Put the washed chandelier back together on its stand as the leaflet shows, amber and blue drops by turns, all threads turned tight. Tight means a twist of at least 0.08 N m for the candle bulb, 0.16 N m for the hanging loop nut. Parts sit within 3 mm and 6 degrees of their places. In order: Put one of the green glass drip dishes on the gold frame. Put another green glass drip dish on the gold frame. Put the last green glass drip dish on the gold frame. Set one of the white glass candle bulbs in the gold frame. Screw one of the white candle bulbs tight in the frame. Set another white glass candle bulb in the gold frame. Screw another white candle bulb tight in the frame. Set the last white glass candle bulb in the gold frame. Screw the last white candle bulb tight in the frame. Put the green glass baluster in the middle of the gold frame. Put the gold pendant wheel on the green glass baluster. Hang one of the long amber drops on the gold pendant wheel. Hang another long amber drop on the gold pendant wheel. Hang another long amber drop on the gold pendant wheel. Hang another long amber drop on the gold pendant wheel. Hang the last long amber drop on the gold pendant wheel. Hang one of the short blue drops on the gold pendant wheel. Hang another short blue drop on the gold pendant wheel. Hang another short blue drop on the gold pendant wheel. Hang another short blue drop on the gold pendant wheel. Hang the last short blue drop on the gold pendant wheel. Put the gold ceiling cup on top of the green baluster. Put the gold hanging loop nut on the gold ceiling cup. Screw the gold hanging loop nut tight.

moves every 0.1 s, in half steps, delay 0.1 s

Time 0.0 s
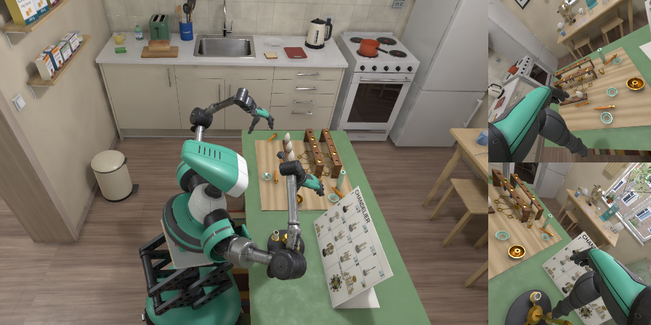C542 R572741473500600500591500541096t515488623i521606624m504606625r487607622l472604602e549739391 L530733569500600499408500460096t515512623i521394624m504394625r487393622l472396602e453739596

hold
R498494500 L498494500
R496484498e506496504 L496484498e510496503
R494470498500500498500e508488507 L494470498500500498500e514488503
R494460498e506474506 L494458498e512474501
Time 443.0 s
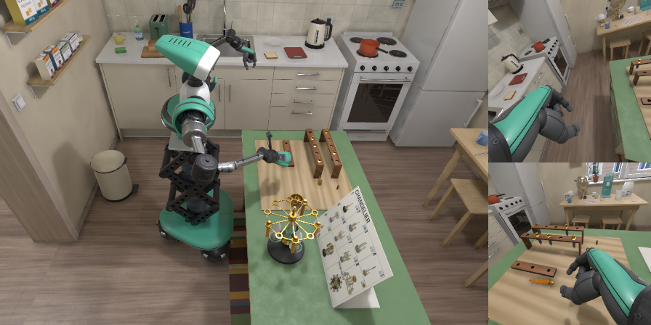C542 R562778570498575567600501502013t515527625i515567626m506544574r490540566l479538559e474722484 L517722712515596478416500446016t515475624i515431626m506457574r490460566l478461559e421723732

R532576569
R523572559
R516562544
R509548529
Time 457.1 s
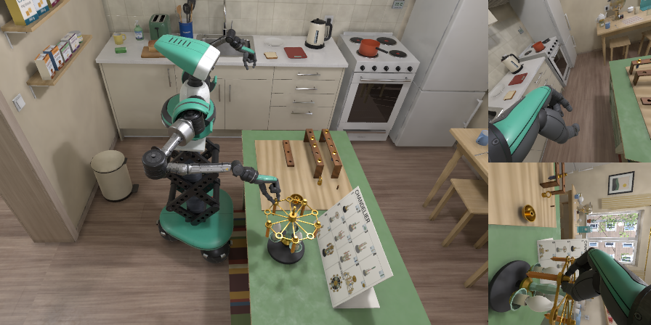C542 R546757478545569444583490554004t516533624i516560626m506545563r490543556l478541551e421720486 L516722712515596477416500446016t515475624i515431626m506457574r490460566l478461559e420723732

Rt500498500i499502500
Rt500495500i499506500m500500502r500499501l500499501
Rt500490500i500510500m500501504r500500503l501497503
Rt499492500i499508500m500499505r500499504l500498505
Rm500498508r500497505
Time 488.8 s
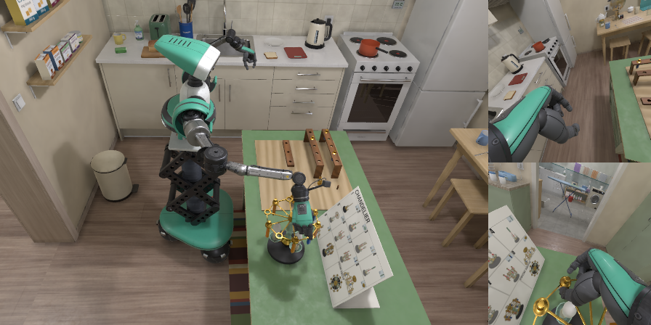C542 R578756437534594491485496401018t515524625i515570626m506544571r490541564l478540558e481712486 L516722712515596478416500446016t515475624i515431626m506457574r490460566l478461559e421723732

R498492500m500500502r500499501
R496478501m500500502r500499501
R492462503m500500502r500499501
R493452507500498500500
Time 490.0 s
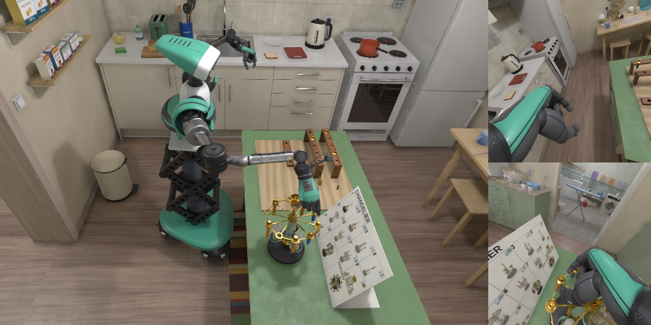C542 R586742459535594498504497400018t515524625i515570626m506544574r490540566l479539559e482709487 L516722712515596478416500446016t515475624i515431626m506457574r490460566l478461559e421723732

R512500524
hold
hold
hold
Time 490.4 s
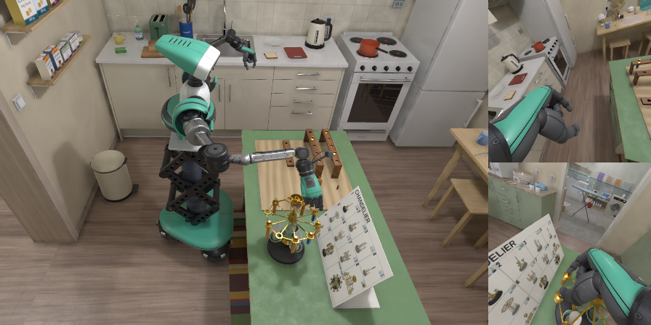C542 R587742463536593500506497400018t515524625i515570626m506544574r490540566l479539559e483709487 L516722712515596478416500446016t515475624i515431626m506457574r490460566l478461559e421723732

B500501501
B501508509
B501521524
B502535541
B502546553
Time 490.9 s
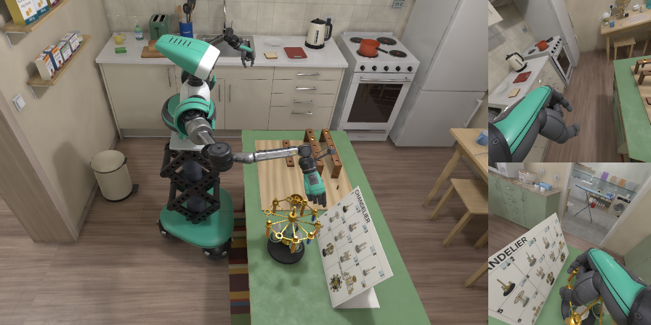C542 R593744472535593502511498401018t515524625i515570626m506544574r490540566l479539559e486709492 L512721719515597479418501443016t515475624i515431626m506457574r490460566l478461559e417723735

B502551559
B501551559
B502545553
B502535541
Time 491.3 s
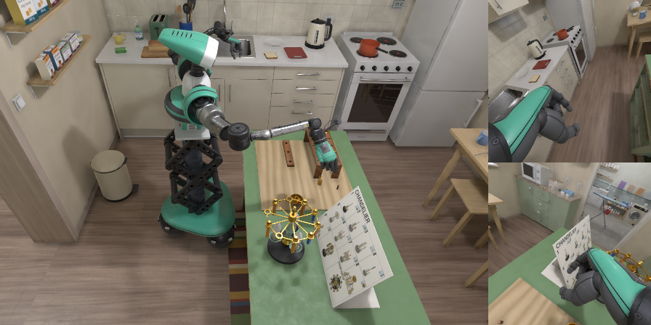C542 R614742527535594507528497404018t515524625i515570626m506544574r490540566l479539559e506709527 L490722756519596481429500429016t515475624i515431626m506457574r490460566l478461559e392723752

B501520525
hold
hold
hold
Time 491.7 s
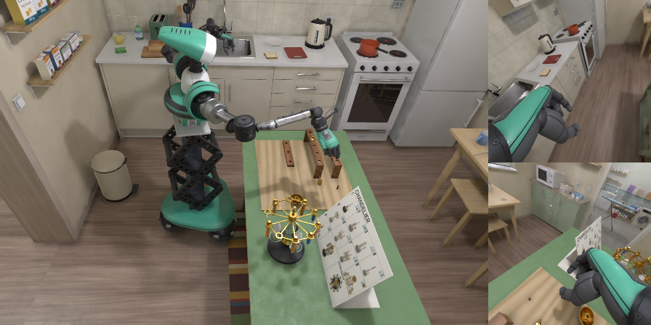C542 R617742539534594509532497405018t515524625i515570626m506544574r490540566l479539559e510709535 L483722761520596482433500426016t515475624i515431626m506457574r490460566l478461559e385723755

hold
hold
R499496506
hold
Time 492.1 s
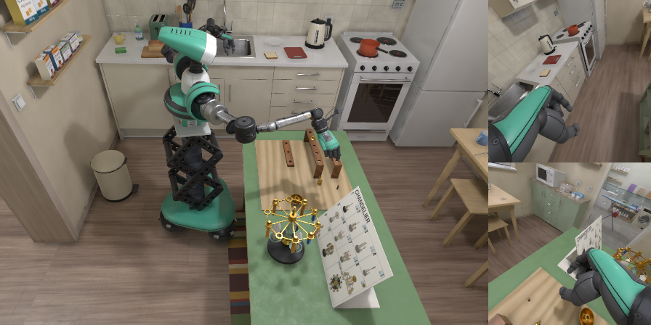C542 R617742539534593509532497405018t515524625i515570626m506544574r490540566l479539559e510709535 L483722762520596482433500426016t515475624i515431626m506457574r490460566l478461559e385723755

hold
E498500
E481501
E451503
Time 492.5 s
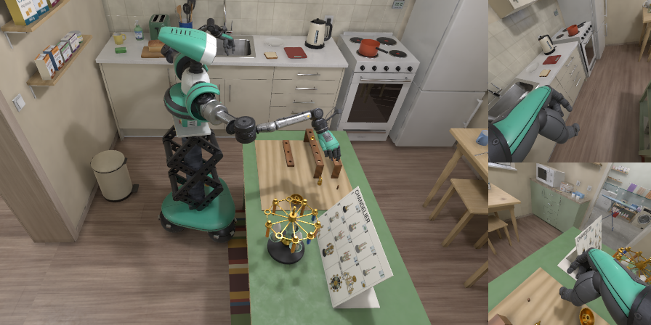C542 R617742538534593509532497405018t515524625i515570626m506544574r490540566l479539559e510709535 L483722761520596482433500426016t515475624i515431626m506457574r490460566l478461559e386723755

E416506
E389509
E379510
E389509
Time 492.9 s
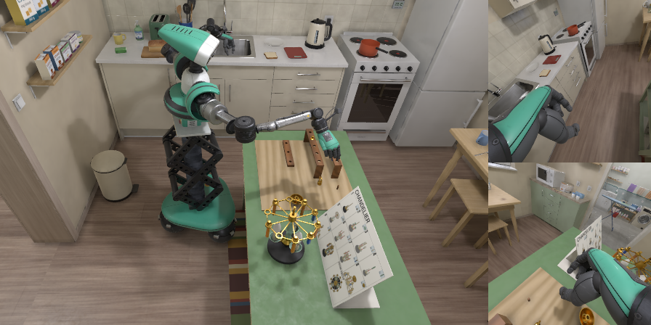C542 R617742539534593509532497405018t515524625i515570626m506544574r490540566l479539559e510709535 L483722761520596482433500426016t515475624i515431626m506457574r490460566l478461559e386723755

E418506
hold
hold
hold
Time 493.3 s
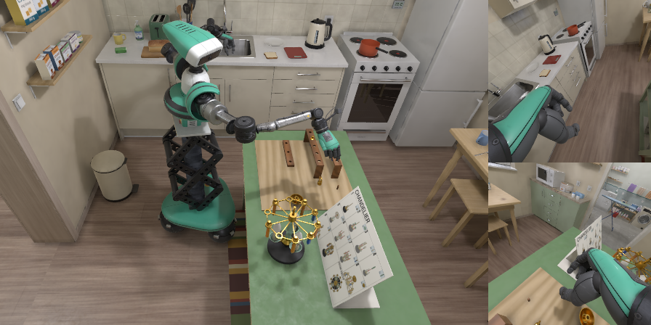C542 R617742539534593509532497405018t515524625i515570626m506544574r490540566l479539559e510709535 L483722761520596482433500426016t515475624i515431626m506457574r490460566l478461559e386723755

hold
hold
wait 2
R503500515500496500500
R506502530500492500500
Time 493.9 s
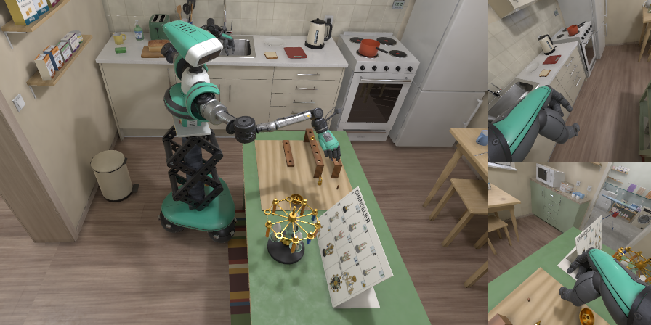C542 R617742539534593509532497405018t515524625i515570626m506544574r490540566l479539559e510709535 L483722761520596482433500426016t515475624i515431626m506457574r490460566l478461559e386723755

R513506552502486499500
R517510565503482501500
R523514585503478501500
R528520596501474502500
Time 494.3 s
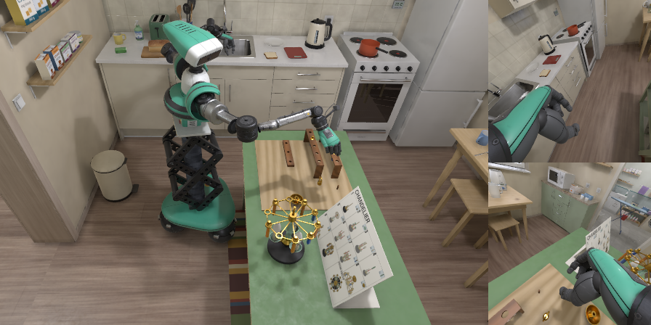C542 R620744552533593514544498410018t515524625i515570626m506544574r490540566l479539559e513709538 L483722761520596482433500426016t515475624i515431626m506457574r490460566l478461559e386723755

R532528601501472502500
R533536600503472501500
R535544599503472501500e533502543
R537548595503472501500
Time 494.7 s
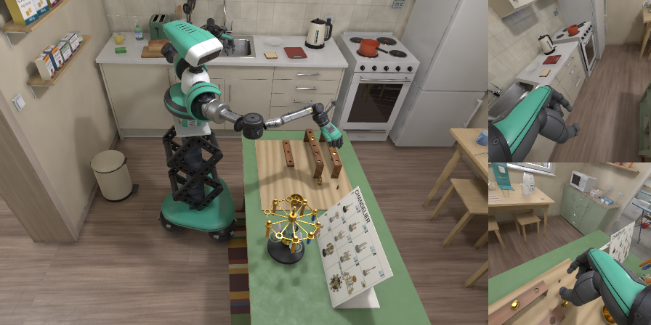C542 R627752573528594521561500421018t515524625i515570626m506544574r490540566l479539559e520710546 L483722761520596482433500426016t515475624i515431626m506457574r490460566l478461559e386723755

R537554588501474502500
R535562578501476502500
R530562562500480500500
R524556544500484500500
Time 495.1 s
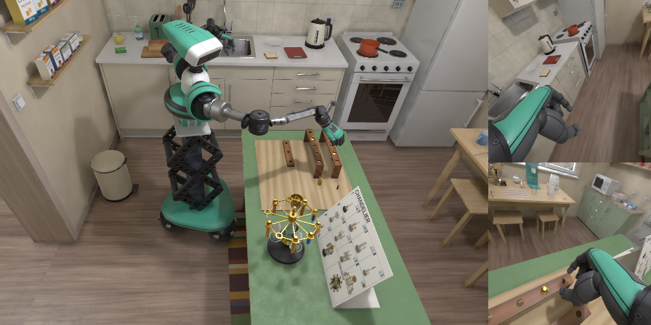C542 R634763590523594526573501432018t515524625i515570626m506544574r490540566l479539559e527714557 L483722761520596482433500426016t515475624i515431626m506457574r490460566l478461559e385723755

R517546525500488500500
R512532514
R503518505
hold
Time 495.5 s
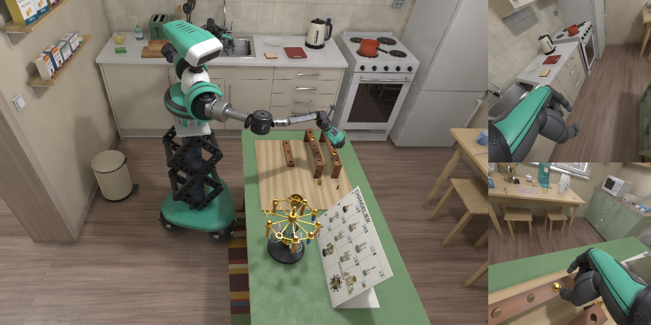C542 R636771594521594527577501436018t515524625i515570626m506544574r490540566l479539559e529717561 L483722761520596482433500426016t515475624i515431626m506457574r490460566l478461559e385723755

hold
R500498500
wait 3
R502508503
R503520508501500502500
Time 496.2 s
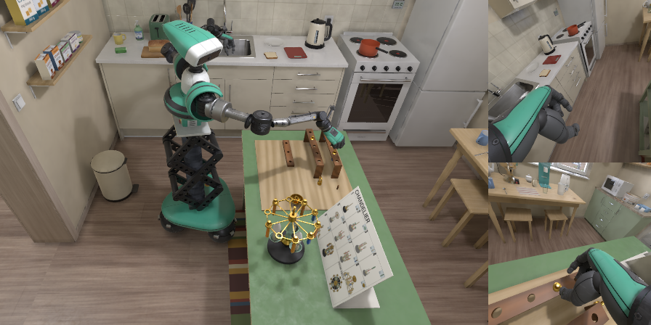C542 R636771594521594527577501436018t515524625i515570626m506544574r490540566l479539559e529717561 L483722761520596482433500426016t515475624i515431626m506457574r490460566l478461559e385723755

R506534513
R506540513501500502500
R505542511
R504536507
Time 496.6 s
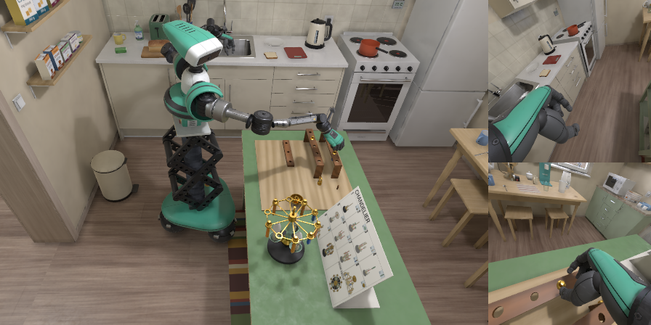C542 R637778596520594528577503436018t515524625i515570626m506544574r490540566l479539559e530721566 L483722761520596482433500426016t515475624i515431626m506457574r490460566l478461559e385723755

R503530505
R503522501
R501512502
hold
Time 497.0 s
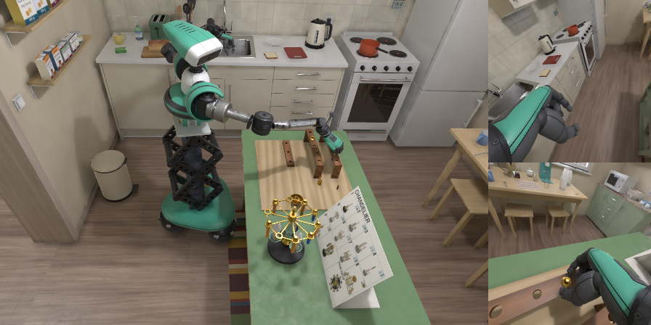C542 R638784597520594528577503436018t515524625i515570626m506544574r490540566l479539559e530723568 L483722761520596482433500426016t515475624i515431626m506457574r490460566l478461559e385723755

hold
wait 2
Rt500506500i500494500
hold
Rt500506500i500493500
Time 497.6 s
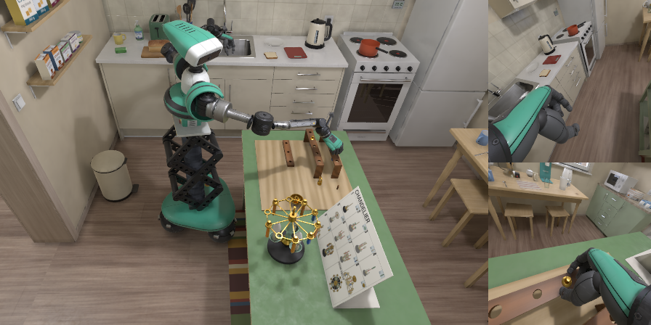C542 R638784597520594528577503436014t515526625i515568626m506544574r490540566l479539559e530723568 L483722761520596482433500426016t515475624i515431626m506457574r490460566l478461559e385723755

Rt500505500i500493500
Rt500505500i501493500
Rt500505500i501493500
Rt500505500i501493500
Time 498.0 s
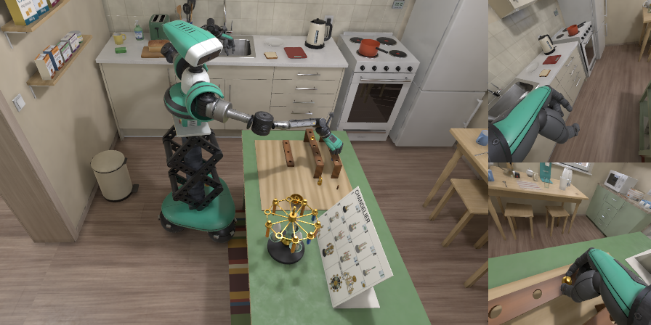C542 R638784597520594528577503436004t515533625i516560626m506544574r490540566l479539559e530723568 L483722761520596482433500426016t515475624i515431626m506457574r490460566l478461559e385723755

Rt500502499i500497499
Rt500505498i501493497m500500499r500500499
Rt501510497i502490496m500500497r500500497l500500498
Rt501512496i502489496
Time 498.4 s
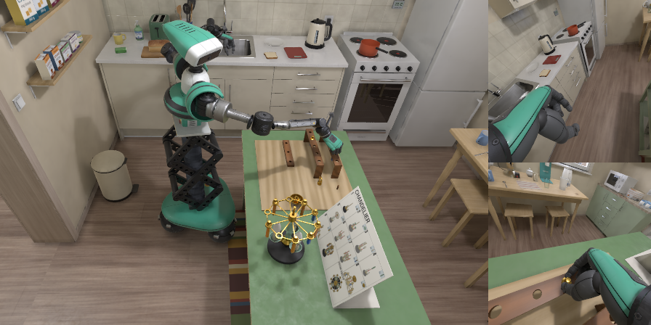C542 R638784597520594528577503436002t515533624i516557626m506544574r490540566l479539559e530723568 L483722761520596482433500426016t515475624i515431626m506457574r490460566l478461559e385723755

Rm500500497r500500497l501500497
R500492500i501489496m500500497r500500497l501501497
R500480500m500500497r500500497e498484494
R500468500i502488496m500500497r500500497l500500498
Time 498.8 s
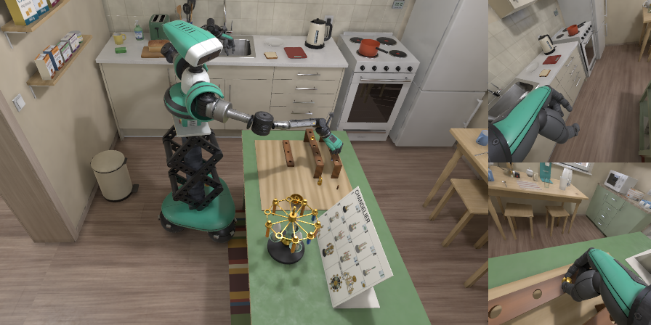C542 R638783597520594528577503436001t515535624i516557626m506544570r490540562l479539556e530722568 L483722761520596482433500426016t515475624i515431626m506457574r490460566l478461559e385723755

R499462498t502511497m500500497r500500497l500500498
R500458500m500500497l500500498
R500454500m500500497r500501497l500501498
R500452500
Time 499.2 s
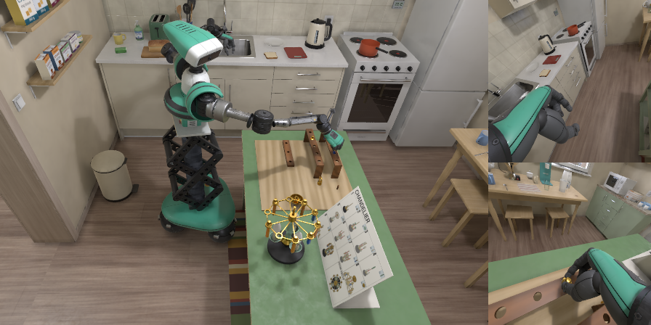C542 R638775597520594528577502436001t515534624i516556626m506544566r490540559l479540553e530719566 L483722761520596482433500426016t515475624i515431626m506457574r490460566l478461559e386723755

R499450498t501512496m500500497l500501499
R492456491
R482468476m500501498r499501499l500501499
R473480463
